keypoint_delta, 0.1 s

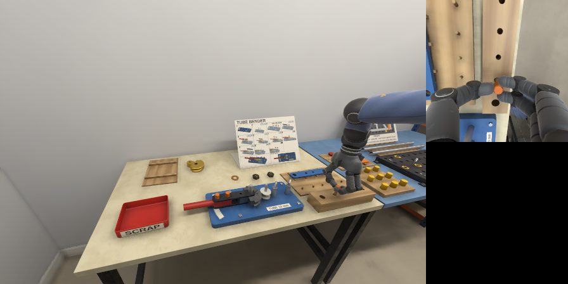R 545 500 539, 2 100 -6, 21 -7 -98, 5, tips 0 -16 158, 15 11 160, -15 11 160. Base. Camera 585, 0 44 90, 100 1 0

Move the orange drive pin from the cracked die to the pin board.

R500506500502499495500500504t500503498i500496498m500497498 B500500500
